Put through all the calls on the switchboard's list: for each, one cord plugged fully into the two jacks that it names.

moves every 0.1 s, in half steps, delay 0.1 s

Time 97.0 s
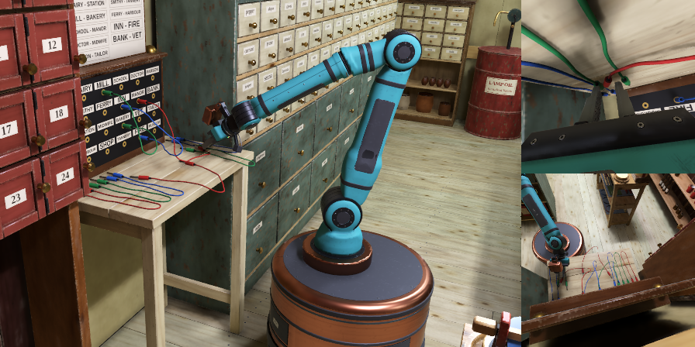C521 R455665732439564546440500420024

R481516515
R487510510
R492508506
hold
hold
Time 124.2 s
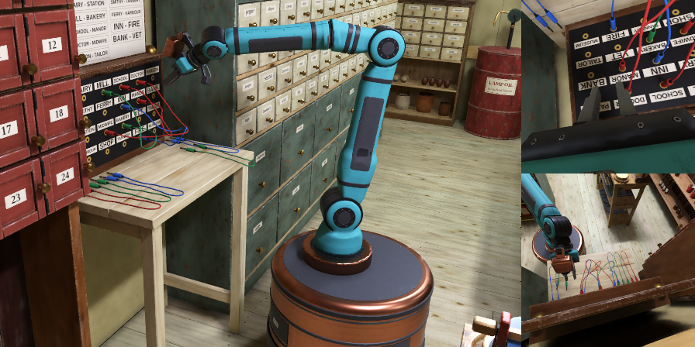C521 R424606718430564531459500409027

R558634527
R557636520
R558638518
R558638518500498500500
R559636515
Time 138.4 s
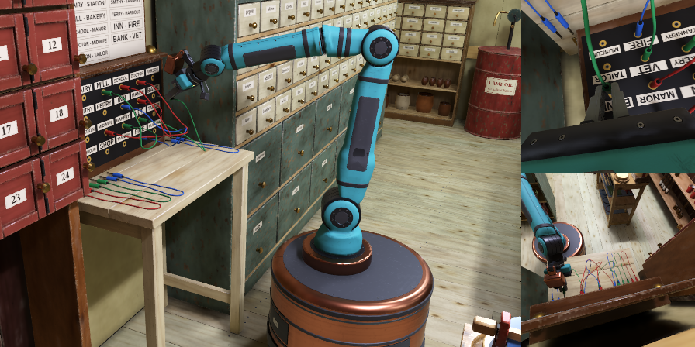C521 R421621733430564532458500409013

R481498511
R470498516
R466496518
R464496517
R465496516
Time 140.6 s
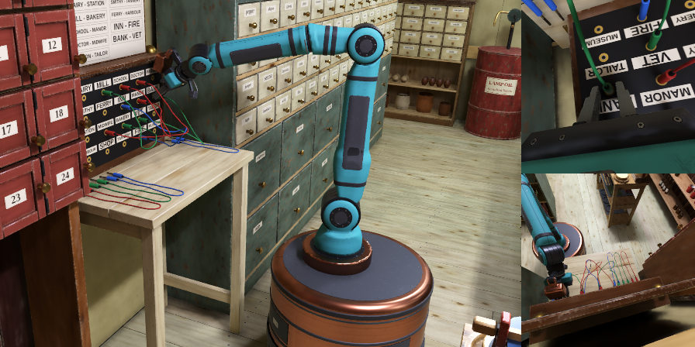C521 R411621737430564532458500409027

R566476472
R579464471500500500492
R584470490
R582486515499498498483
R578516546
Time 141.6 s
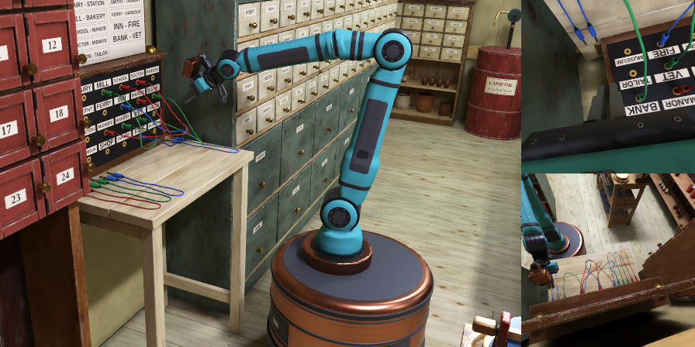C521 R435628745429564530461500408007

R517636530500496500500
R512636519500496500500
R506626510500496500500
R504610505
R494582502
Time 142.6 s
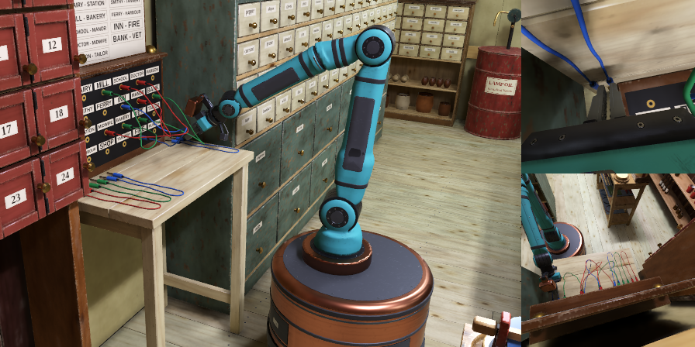C521 R435664751428564527465500406007

hold
hold
hold
R485502506500498500512
R468508512500498500519
R453516518500496500500
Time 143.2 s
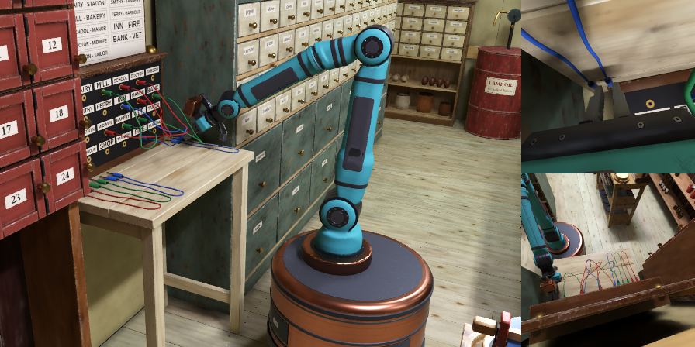C521 R434664751428564527465500406025

R449520517
R456520514
R465520510
R477516508
R485508505
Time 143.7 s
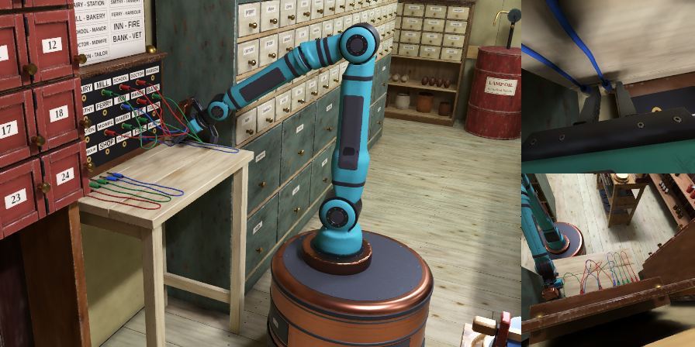C521 R425668754428564526466500406026

hold
R498500501
hold
R502498499500500500474
hold
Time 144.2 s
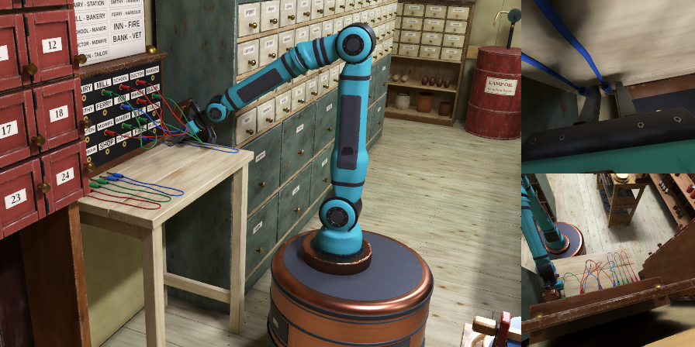C521 R423669754428564526466500406021

hold
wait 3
R524488491
R547478483
R573466474
R584462472
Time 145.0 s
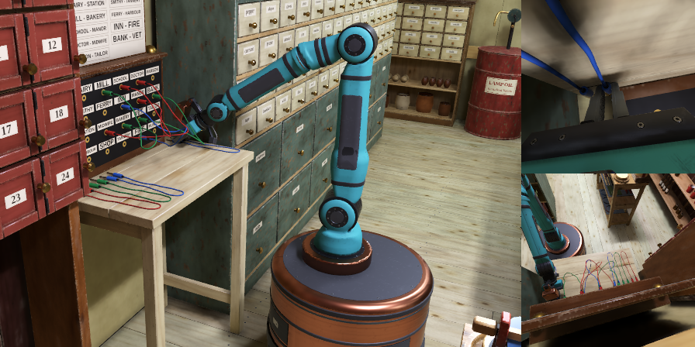C521 R426668754428564526466500406012

R575466479
R559470492496500501500
R536460500494502502500
R518440502491504503500
R506406500487506505500
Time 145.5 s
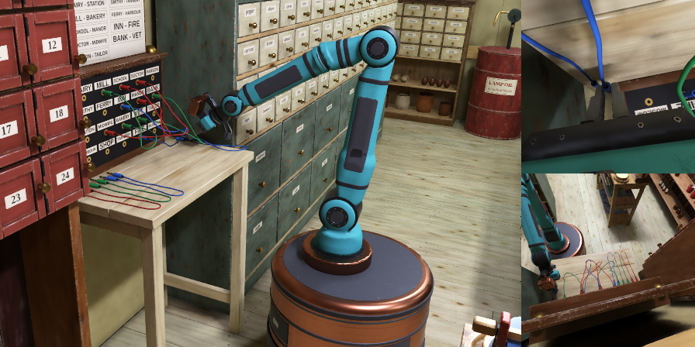C521 R439662750427564525466498406012

R501380497483506506500
R500376494483506506500
R497390493485506506500
R493424483485504506500
R485460469486504508500
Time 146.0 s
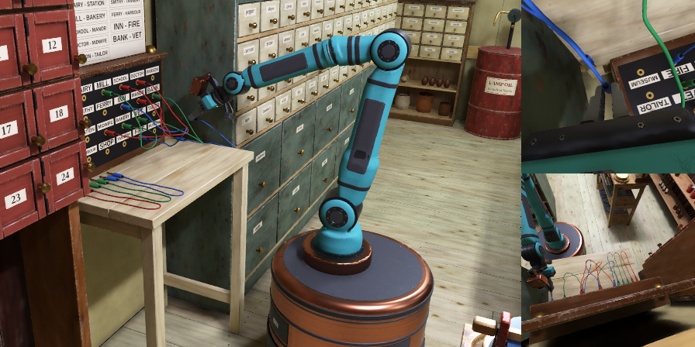C521 R439642750426564521463488408012

R472484442482504509500
R457494418479504511500
R439498407476504510500
R427498412476504510500
R426498441482502508500
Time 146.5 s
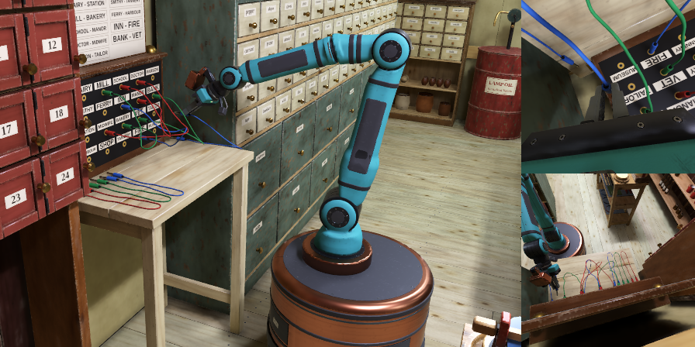C521 R433637739423562516461475411012

R433498473487500506500
R452498496
R471496504
hold
R496496502
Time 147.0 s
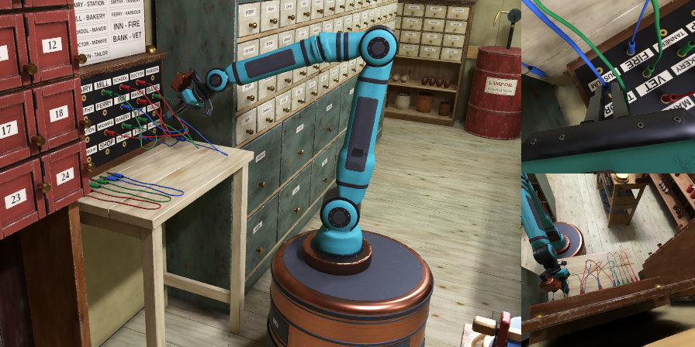C521 R421638733421561511461466414012

hold
hold
hold
hold
hold
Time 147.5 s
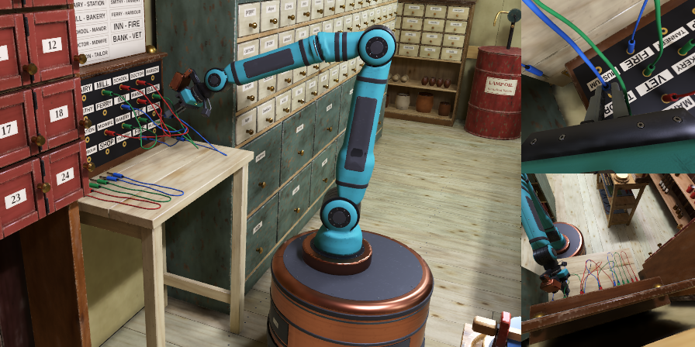C521 R420638733421561511462466414012

hold
R491496504
R480496509
R469496514500502500500
R465498516
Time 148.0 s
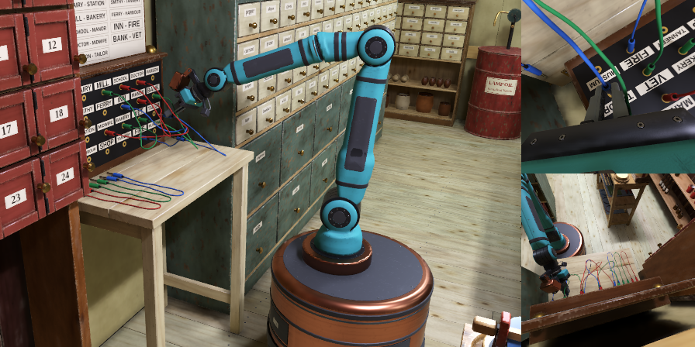C521 R419637734421561511462466414012

R464498516
R464496517
R464496517
R465498516
R471498513
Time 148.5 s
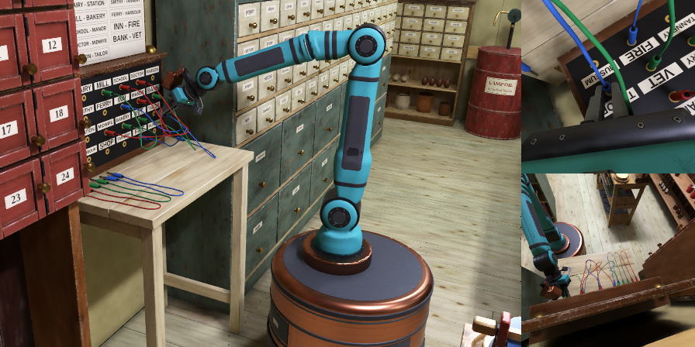C521 R412637737422561512461466415012

R473498513
hold
hold
hold
hold
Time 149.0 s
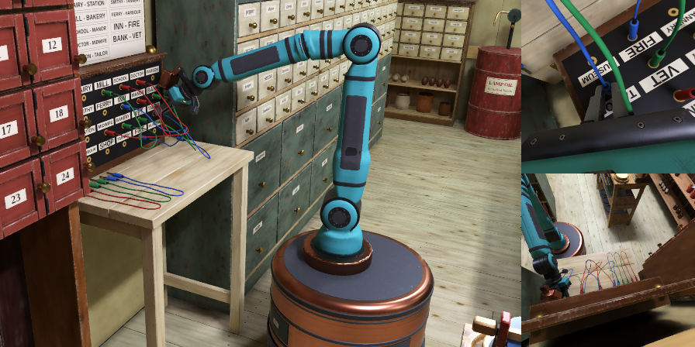C521 R410637738422562511461466414013

hold
R495498503
R500498500500500504514
hold
R502498499
hold
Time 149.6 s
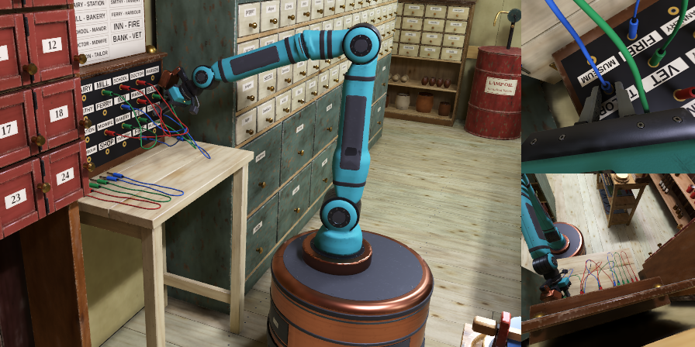C521 R409638738421561511461466414026

R509494496
R524494489
R546490479
R570476471
R587462469502502499492
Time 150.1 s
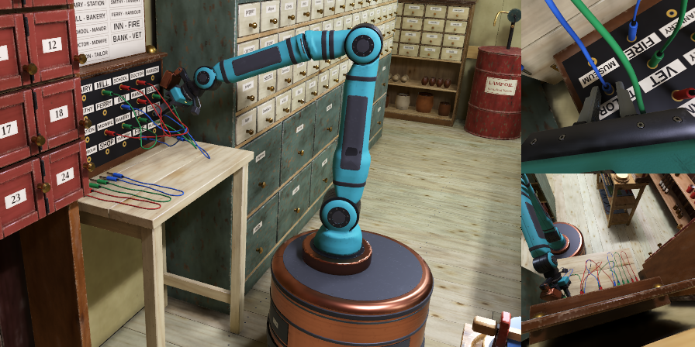C521 R412637737421560511461465415026

R593460491505504498500
R591466522510508493488
R588482558516510491500
R580498582519514489500
R567526587521514488500
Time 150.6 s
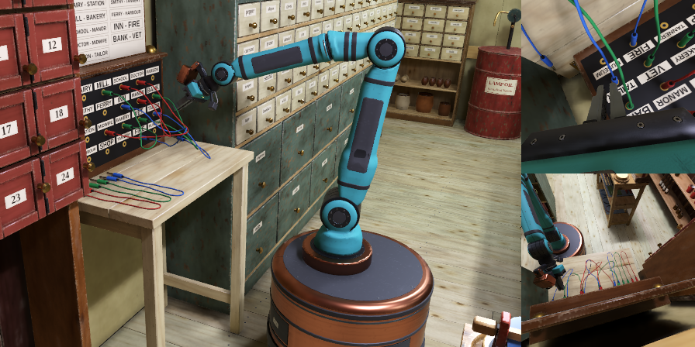C521 R430631738423562517457471414008

R551554582520516487509
R530588565522516486500
R514612549522516486507
R502624536522516487500
R501622528520516487503
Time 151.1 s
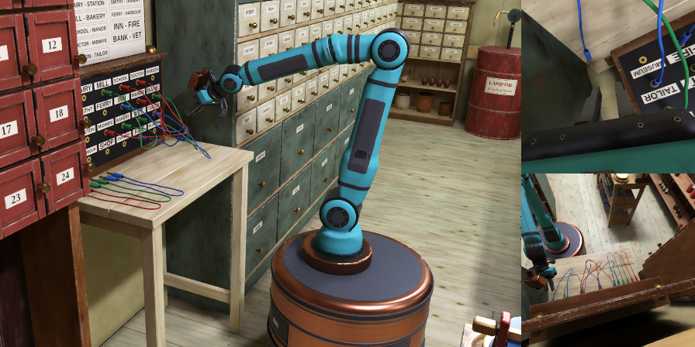C521 R437642751431564532448485416024

R500602522520514490500
R501578516514510493500
R500548510509506496500
R502528506506504498500
hold
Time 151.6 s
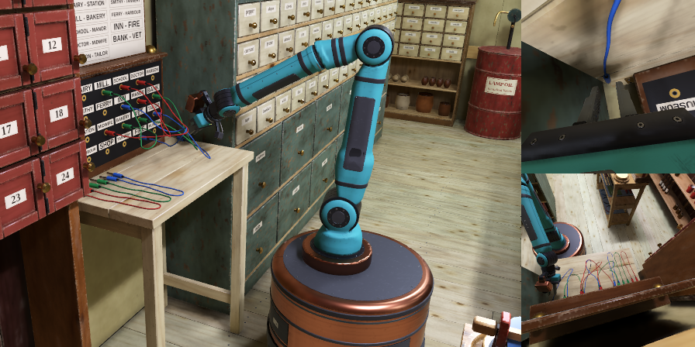C521 R437662756438564545440499420027

hold
hold
hold
hold
R486502511
R470508523
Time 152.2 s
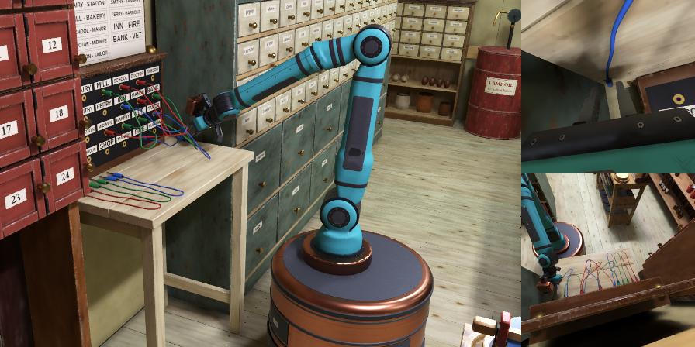C521 R437664756439564546440500420027

R457514533
R455518537499502498500
R461520532
R468520527
R478516517
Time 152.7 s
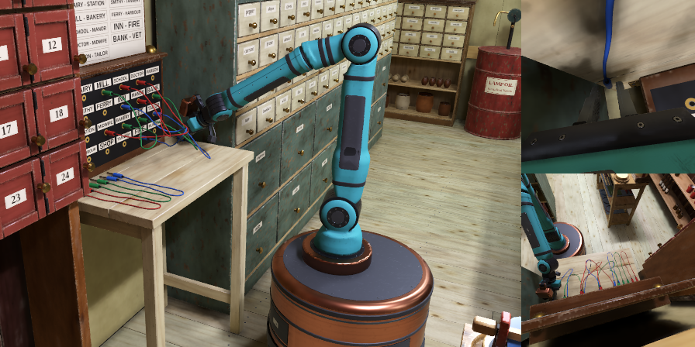C521 R430666761439565546439500421027

R486512511
hold
hold
hold
R502498499501500502473
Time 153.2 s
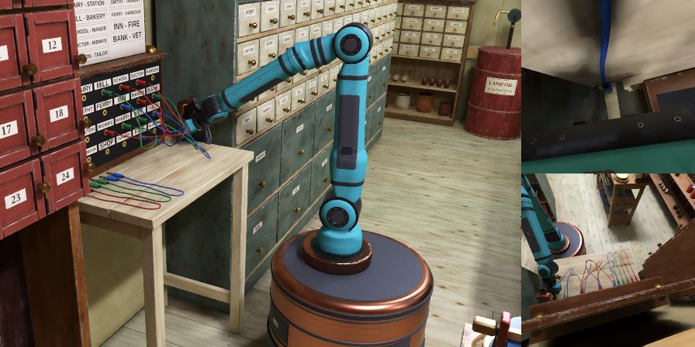C521 R427669764440565547439500421027

hold
hold
hold
hold
hold
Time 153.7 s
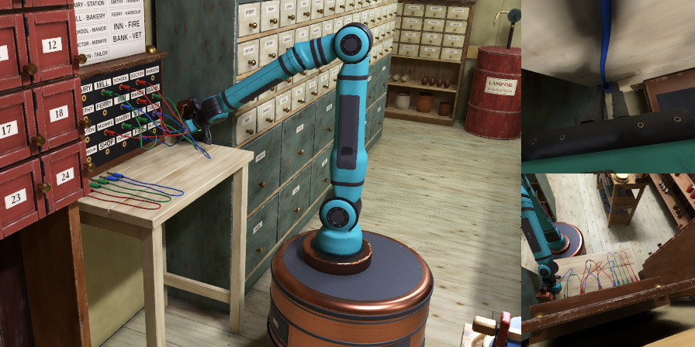C521 R427669764439564547439500421013

R522488486
R541478471
R563462451
R573448441500498500500
R563426444500496500500
R545404453499492498500
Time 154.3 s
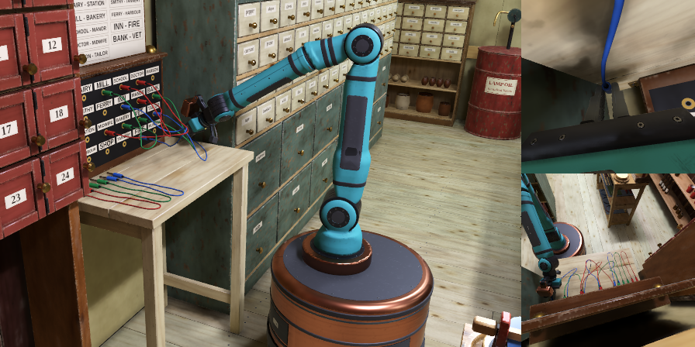C521 R436664757439564547439500421013

R519380463499488498500
R504362469499486498500
R493354466500486500500
R487350460500484500500
R480356448500484500500
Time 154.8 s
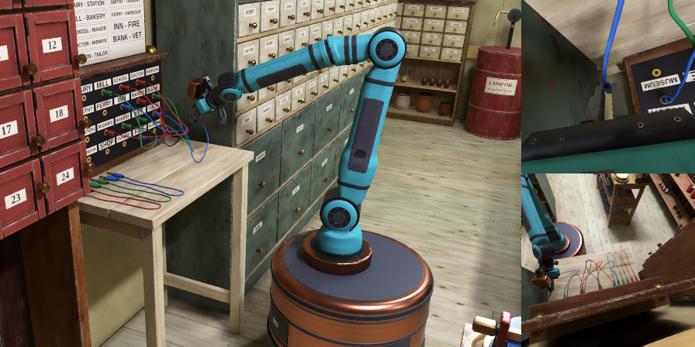C521 R439643751437565543444500417013

R472360437500484500500
R464370426499484503500
R458378420499484503500
R449392428499486503500
R441408443500488500500
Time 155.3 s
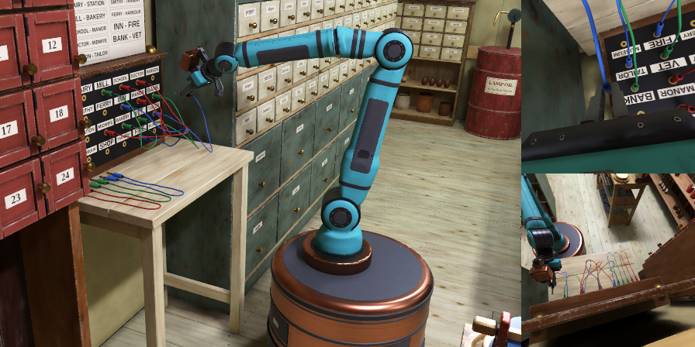C521 R433617739432564536453500412013

R437436469
R440460491500494500500
R457480503
R472490506
hold
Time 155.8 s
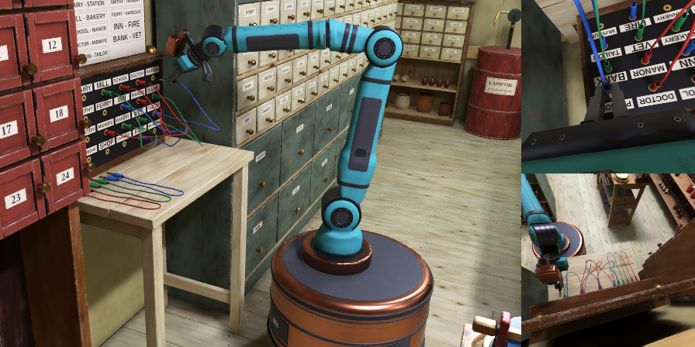C521 R422605732431565532458500409013

hold
hold
hold
hold
hold
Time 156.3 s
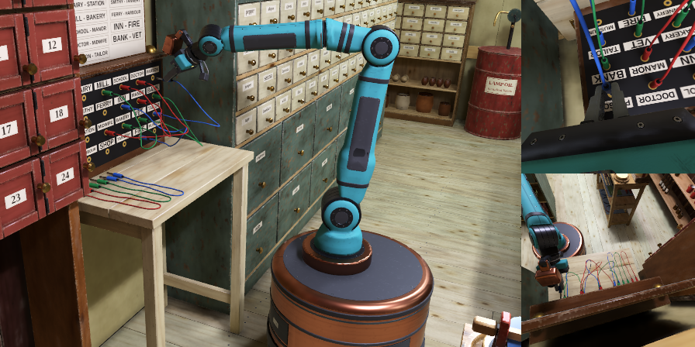C521 R420605733430564532459500409013

hold
hold
hold
hold
hold
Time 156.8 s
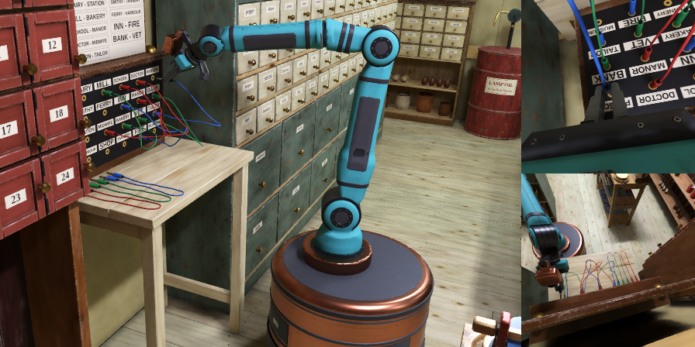C521 R420605733430564532459500409013

hold
hold
hold
R492498506
R481498511
R470498516
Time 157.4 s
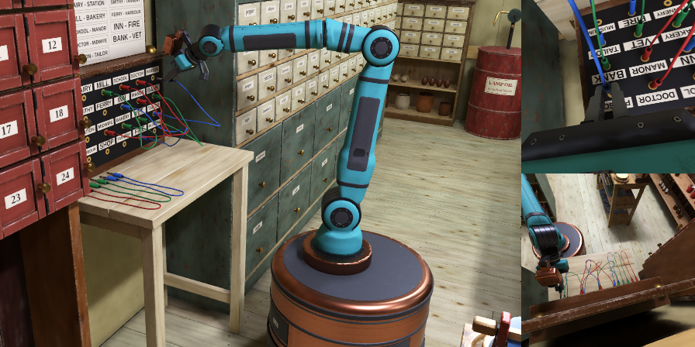C521 R420605733430564532459500409013

R464498516
R464496516
R464496516
R466496517
R466496518
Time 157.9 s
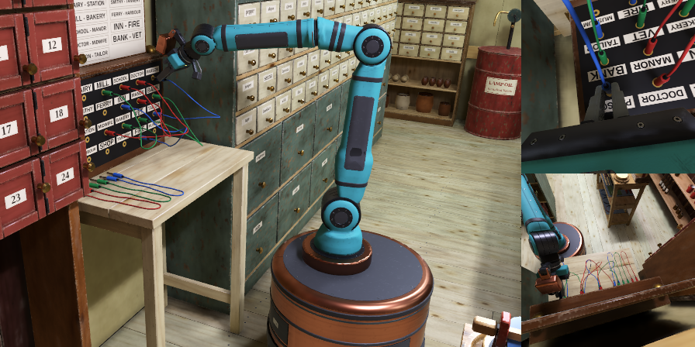C521 R413605736431565532459500409013

R471496513
R473498512
hold
hold
hold
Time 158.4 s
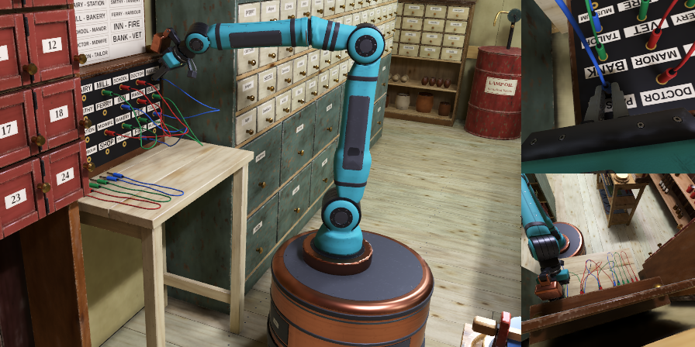C521 R410604738431566531459500409013

hold
R491498504
R495498502
R500498500502500504514
hold
hold
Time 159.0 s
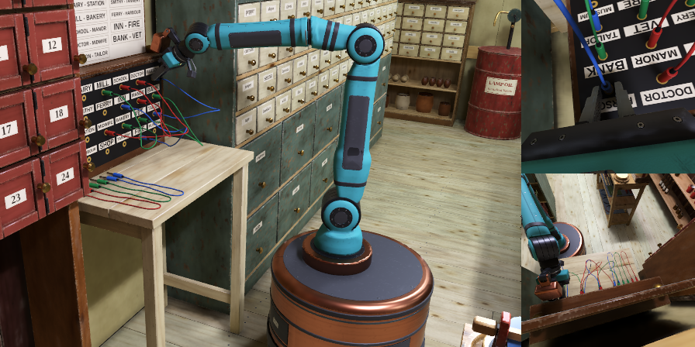C521 R409605738431565532459500409027

hold
R511494495
R527492488
R549488478
R572474470
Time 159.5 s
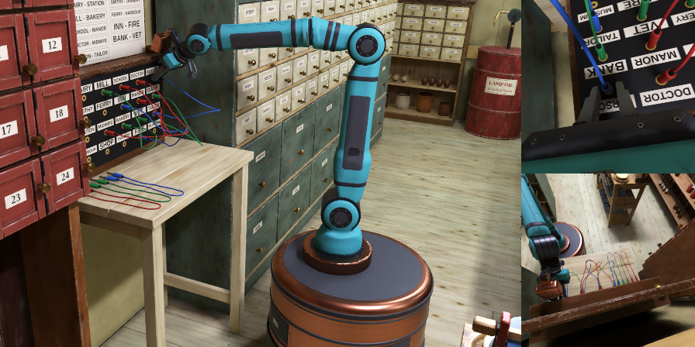C521 R411604737431565532459500409027

R581462461500500500486
R565462449
R538468434500500500487
R502482409
R474492389500502500500
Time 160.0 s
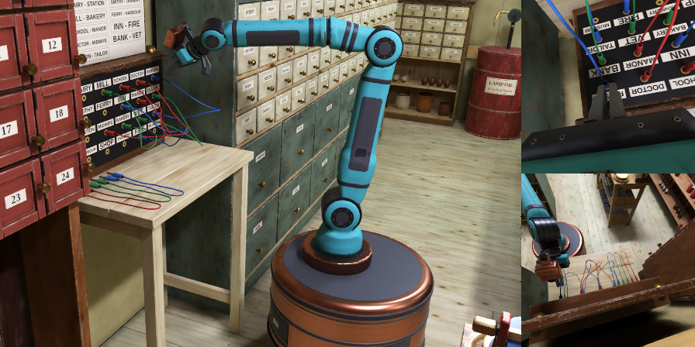C521 R422599728430564532459500409006

R456496369
R447498359
R446500355
R446500355498500501500
R445500355
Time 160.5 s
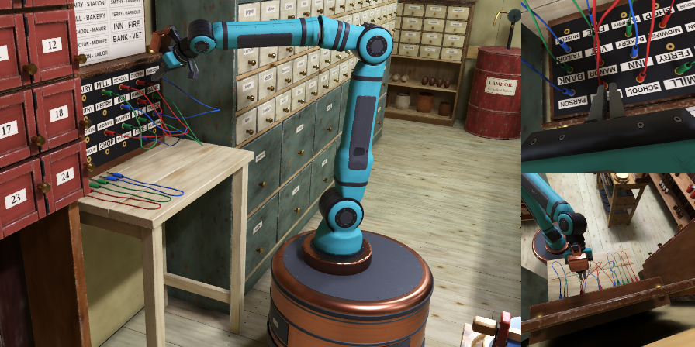C521 R414598703431564533457501409006

R444500354498502501500
R445500356
R445502356
R448510359
R448526365
